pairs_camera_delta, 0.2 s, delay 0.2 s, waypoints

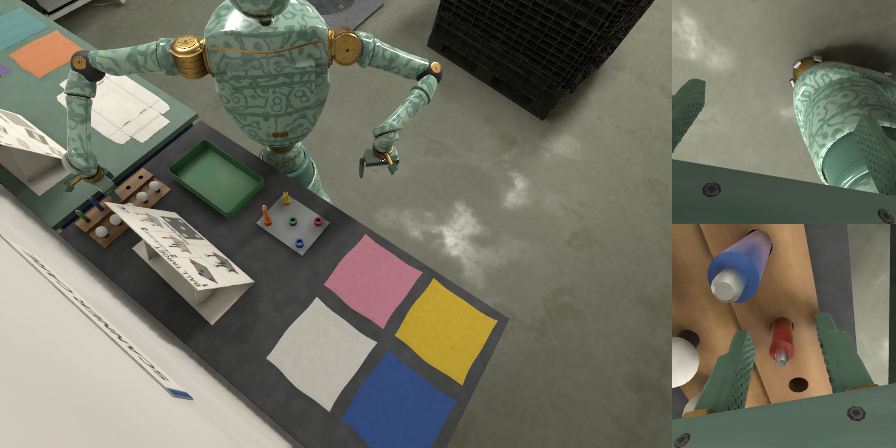R -825 -107 1360, -4 46 89, -81 -54 25, 46. L 154 -194 1391, -4 47 88, -99 13 -11, 110. Base. Camera 1227, 4 -47 -88

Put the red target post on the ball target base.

R: position x=+0 y=+0 z=+0 rotation rx=-0.2 ry=+0.0 rz=+0.3 grip=-42 | L: position x=+0 y=+1 z=+0 rotation rx=+0.0 ry=-0.1 rz=+0.0 | base forward=+0 left=+0 turn_left=+0.0
